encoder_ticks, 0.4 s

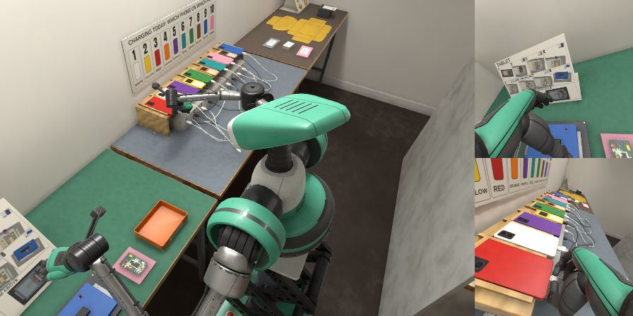R joints 94 38 -93 69 47 -95 134, 660 -356 116, 33 -6 -94, -11 -99 3, 2, tips 15 35 106, 18 58 108, 6 46 63, -10 43 55, -22 42 51. L joints 6 54 33 124 53 -96 36, 435 429 203, 7 -16 -98, -91 -42 0, 96, tips 15 12 123, 21 -106 124, 4 -106 125, -13 -107 122, -28 -104 102. Torso joints 227. Base. Camera -68 575 1014, 27 -64 -72, -89 -45 6
3120,2486,994,2832,2587,971,3569,2,15,35,106,18,58,108,6,46,63,-10,43,55,-22,42,51,2112,2660,2421,3462,2655,955,2462,96,15,12,123,21,-106,124,4,-106,125,-13,-107,122,-28,-104,102,227,0,0,2048

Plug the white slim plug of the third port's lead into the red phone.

3121,2470,995,2804,2592,976,3561,0,21,51,98,22,41,97,6,46,63,-10,44,55,-21,41,51,2114,2662,2418,3463,2655,954,2464,96,15,12,123,21,-106,124,4,-106,125,-13,-107,122,-28,-104,102,227,0,0,2048
